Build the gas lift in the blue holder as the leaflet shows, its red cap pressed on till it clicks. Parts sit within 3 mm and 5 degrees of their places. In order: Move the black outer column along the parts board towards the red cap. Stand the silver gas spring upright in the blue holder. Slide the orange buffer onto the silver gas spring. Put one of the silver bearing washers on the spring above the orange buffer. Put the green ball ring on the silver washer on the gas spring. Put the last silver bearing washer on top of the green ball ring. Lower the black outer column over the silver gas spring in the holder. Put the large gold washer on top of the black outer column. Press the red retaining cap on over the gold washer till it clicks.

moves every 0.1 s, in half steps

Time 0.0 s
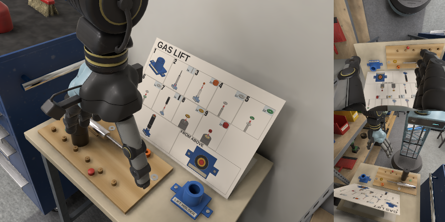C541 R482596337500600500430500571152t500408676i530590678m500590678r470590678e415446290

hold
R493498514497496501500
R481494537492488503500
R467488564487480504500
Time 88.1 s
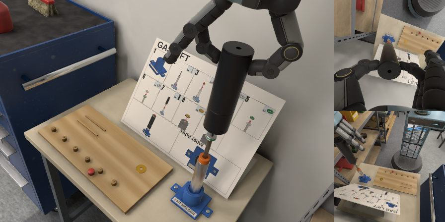C541 R532555349499600502409498542043t500465658i530600675m500532661r470606671e436464288

R501520498
R500526500
R496536503
R499544502
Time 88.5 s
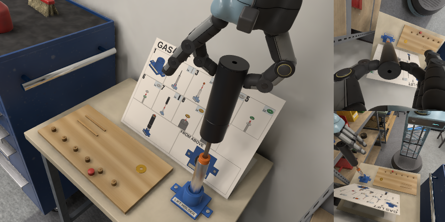C541 R532561349498600503409497542043t500465658i530600675m500532661r470606671e437466287

R501554498e517520493
R498560499
R498560499
R498554499
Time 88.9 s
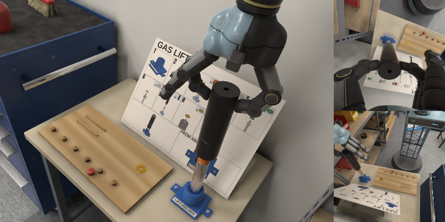C541 R532576348498600503409497542043t500465658i530600675m500532661r470606671e441470286

R499546502
R500542500
R500548500
R498556499
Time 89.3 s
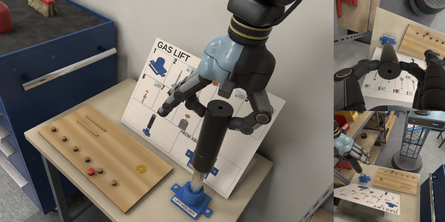C541 R532585348498600503409497542043t500465658i530600675m500532661r470606671e444474286

R498558499
R498550499
R500536500
R500526500
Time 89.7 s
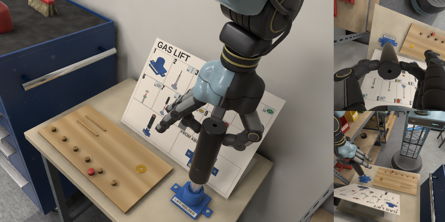C541 R532597349498600503409497542043t500465658i530600675m500532661r470606671e447478287

R498516499
R498508499
R500502500
R500502500
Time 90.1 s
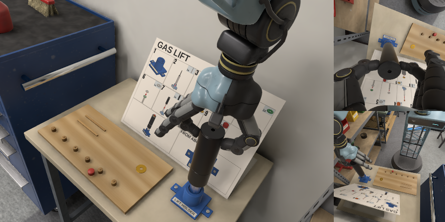C541 R532600349498600503409497542043t500465658i530600675m500532661r470606671e448480287

R500504500
R498506499
R500506500
R500508500
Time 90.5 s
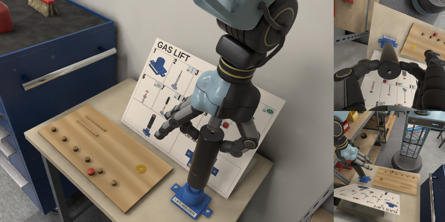C541 R532602348498600503409497542043t500465658i530600675m500532661r470606671e448480288

R500504500
R498502499
hold
hold
hold
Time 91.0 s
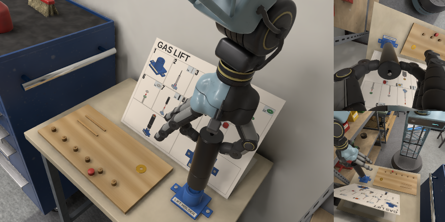C541 R532603348498600503409497542043t500465658i530600675m500532661r470606671e449481288

R500500500t500507497m500488496r500501499
R500502500t500500501m500499500r500501500
Rt500499500m500501500
Rr500502499
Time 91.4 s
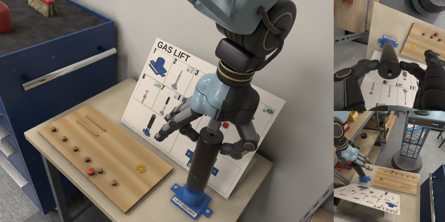C541 R532603348498600503409497542047t500464659i530600675m500534662r470606672e449481288

Rt500499499
Rt500499499m500500499r500499501
Rt500495504i500502499m500504503r500501500
Rt500491509i500513492m500509508r500509494
Rt500490512i500514491m500510512r500512491
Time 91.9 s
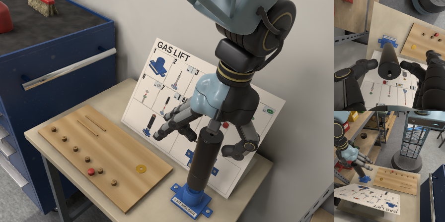C541 R532603348498600503409497542060t500457664i530606671m500540667r470610669e449481288

Rt500495508i500513491m500505508r500509493
Rt500499504i500511491
Rt500500502i500511491m500498500r500511491
R501498503t500501500i500509493r500512490
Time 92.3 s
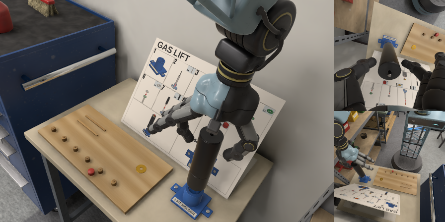C541 R532603348498600503409497542067t500453672i530621660m500543672r470617664e449481288

R510492521t500502499i500506495
R514490543t500505495m500498498
R507504562t500509489m500495492
R496522570t500512487m500492488
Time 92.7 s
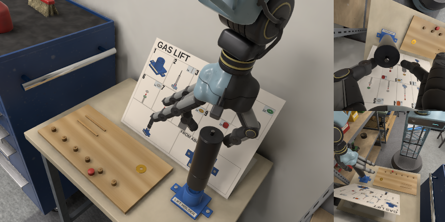C541 R534603358498600503409497542056t500460665i530621660m500539667r470623659e451484293

R485546569t500510490m500490490
R476566566498502499500m500490495
R468576560t500503498m500496499
R459576551t500502500m500496500
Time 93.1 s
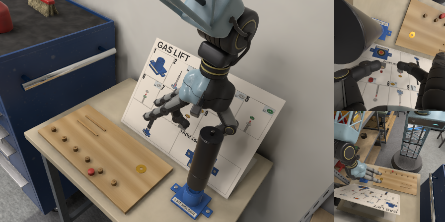C541 R528618372498600502410497543037t500469656i530621660m500529660r470623659e453491304

R445574528499500497500t500503501m500497500
R433570509t500494505m500496499r500502498
R423564492t500502500i500501499m500490497r500499501e493486501
R419560484498500499500t500501500i500504496m500499500r500502498e492484498
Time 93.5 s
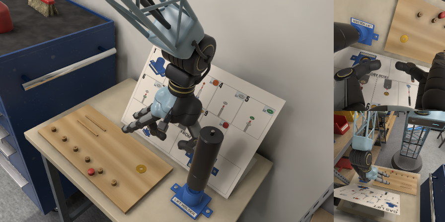C541 R513633373500600501410499543032t500468658i530620661m500523659r470622660e452491308

R420558477t500506498i500502498m500496499r500501499
R421556478t500503500i500505496m500504502r500503497
R437552482500502500500i500503497m500503501
R459546488i500505496r500504496
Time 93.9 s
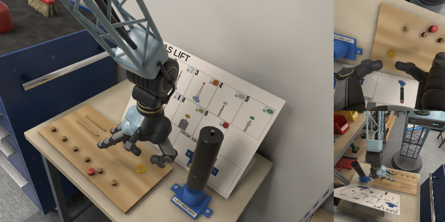C541 R498645369500600500410500544030t500471658i530620661m500525660r470622660e451489309

R480536495i500505496
R495526497
R498514499i500503497r500505496
R500506500
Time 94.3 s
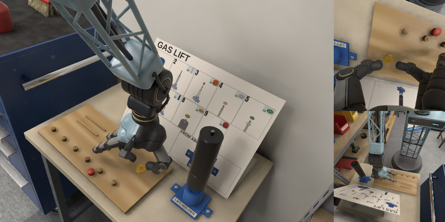C541 R497650369500600500410500544031t500471658i530624657m500526660r470623658e452491311

R500502500r500503497
hold
hold
hold
R502514501
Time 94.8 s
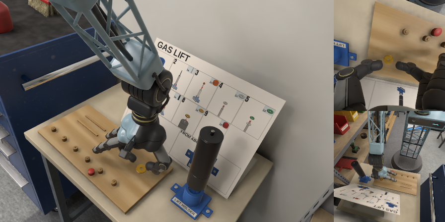C541 R497650369500600500410500544031t500472658i530625657m500526660r470625656e452492311

R502526501
R502526501
R502514501
R500506500
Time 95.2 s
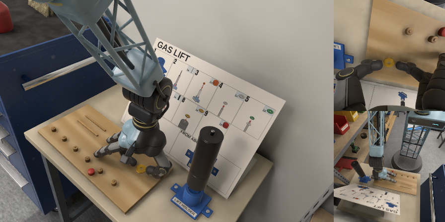C541 R497655369500600500410500544031t500472658i530625657m500526660r470625656e453495312

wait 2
Rt500502500m500498500
Rt500505500m500495500
hold
Rm500495500
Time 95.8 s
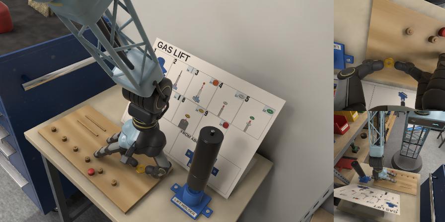C541 R498655369500600500410500544024t500475658i530625657m500522660r470625656e453495312

Rt500503500m500495500
Rt500503500m500495500
Rt500499500m500499500r500499501
Rt500501499i500496503m500496498r500496504
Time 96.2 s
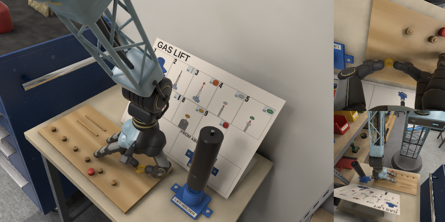C541 R497655369500600500410500544021t500475658i530625657m500520661r470625657e453495312

Rt500502498i500493506m500496497r500493506
Rt500504498i500493506m500494497r500493506
Ri500492506r500492506
Rt500503499i500492506r500492506
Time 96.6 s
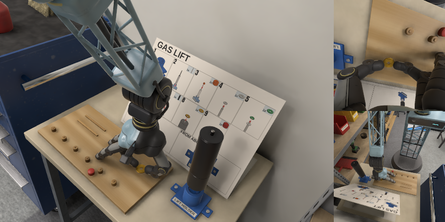C541 R497655369500600500410500544021t500475658i530618662m500519660r470618663e453495312

Ri500492506m500495498r500492506
R501498498t500504498i500492506m500494497r500492506
R501480498t500506497i500492505m500491496r500492505
R503456499t500507497i500492505m500490495r500492505
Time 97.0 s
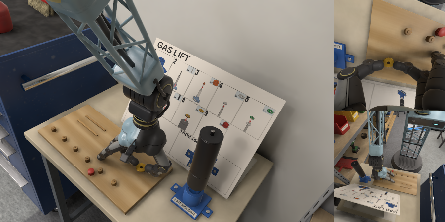C541 R497652369499600501410499544021t500475658i530610668m500519660r470610669e453494311

R504426497i500492505r500492505
R506406496502498496500i500492505r500492505
R507398495i500492505r500492505
R506400496503500499500i500492504r500494503
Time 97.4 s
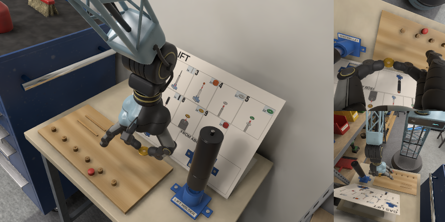C541 R498632368502600502410501543021t500475658i530601673m500519660r470601674e447481306

R509402496504500500500
R510400494504500500500
R516400490503500499500i500497501m500490496r500497501
R521404490503500499500
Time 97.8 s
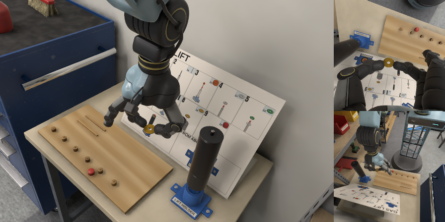C541 R501610367503600505410500543021t500475658i530596676m500519660r470597675e440470298

R530410484504498497500i500498501r500497501
R541416476505498498500
R555426467
R566438462504500500500
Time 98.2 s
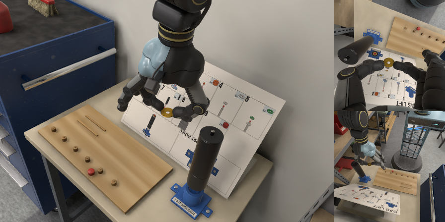C541 R511593361504600508409500542021t500475658i530595676m500519660r470595676e435464290

R575452457
R578462457504500497500
R568474463504500497500
R553482471
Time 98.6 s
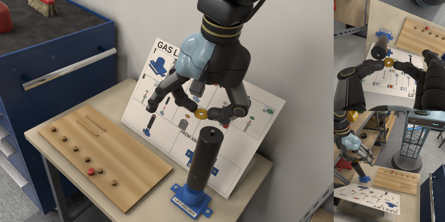C541 R526585352504599511409500542021t500475658i530595676m500519660r470595676e438467284

R537492480501500498500
R523502489
R513506493
R506502496
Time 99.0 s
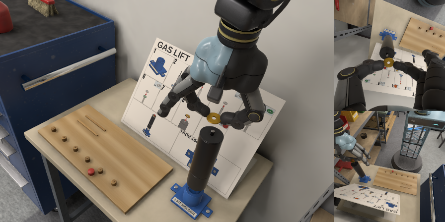C541 R531585350505599511409500542021t500475658i530595676m500519660r470595676e441470282

hold
hold
R500500500
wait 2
R500502500
R499506497
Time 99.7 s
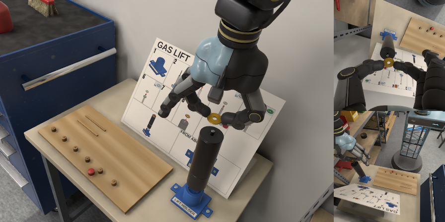C541 R531585350505599511409500542021t500475658i530595676m500519660r470595676e441470282

R500510496
R501510494
R501510494
R500510496
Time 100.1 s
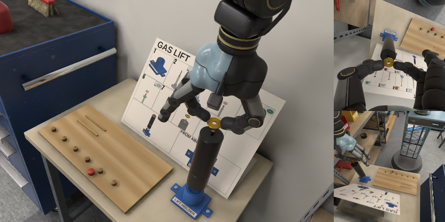C541 R531587349505599511409500542021t500475658i530595676m500519660r470595676e441470282

R498510495
R498510495
R500510496
R500510496
